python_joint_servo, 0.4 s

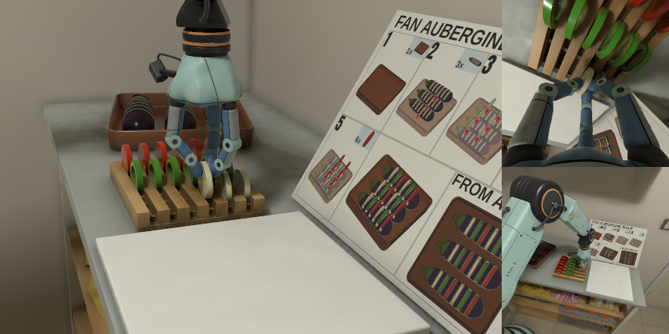R joints 22 36 95 3 43 -24, 484 -201 68, 0 -1 -100, 100 0 0, 5, tips 0 -12 147, 7 7 145, -7 7 145. Torso joints 289. Base. Camera 246 -970 346, 34 88 -33, 93 -36 2
arm.servo_j([0.382, 0.627, 1.656, 0.060, 0.745, -0.423])
arm.gripper.move(0.005)
arm.move_thumb(0.000, -0.012, 0.147)
arm.move_index(0.007, 0.007, 0.145)
arm.move_middle(-0.007, 0.007, 0.145)
torso.move(0.289)
base.move(0.000, 0.000, 0.000)

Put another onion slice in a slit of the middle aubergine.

arm.servo_j([0.338, 0.524, 1.642, 0.049, 0.864, -0.455])
arm.gripper.move(0.000)
arm.move_thumb(0.000, -0.003, 0.142)
arm.move_index(0.000, 0.001, 0.140)
arm.move_middle(0.000, 0.000, 0.140)
